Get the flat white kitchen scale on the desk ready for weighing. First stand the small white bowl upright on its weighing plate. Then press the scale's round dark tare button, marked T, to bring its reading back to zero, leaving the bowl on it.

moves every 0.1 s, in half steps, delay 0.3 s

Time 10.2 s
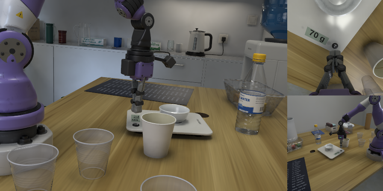C514 R498546416500600500559500419000

R488440492499500501540
R491460495500500500537
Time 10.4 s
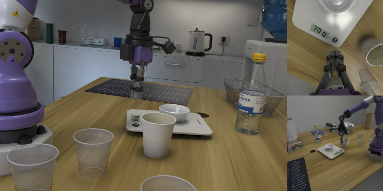C514 R496537416501600500559500419005

R497480497
R499494499
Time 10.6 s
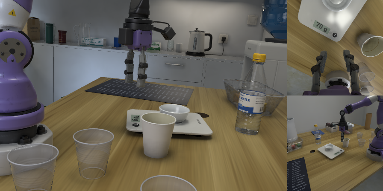C514 R495528415500600500559500419045

hold
hold
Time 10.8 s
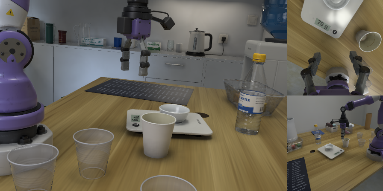C514 R494524414501600500559500419075

hold
hold
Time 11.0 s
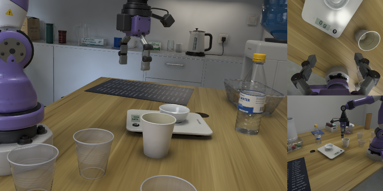C514 R494523414501600500559500419082

hold
hold
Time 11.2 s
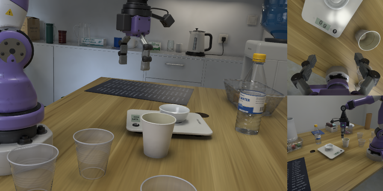C514 R494523414500600500559500419082

hold
hold
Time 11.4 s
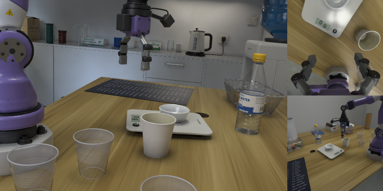C514 R494523414500600500559500419082

hold
hold
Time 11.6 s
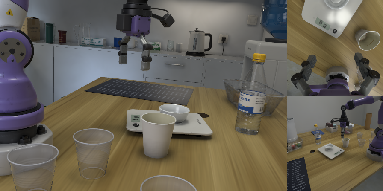C514 R494523414500600500559500419082

done
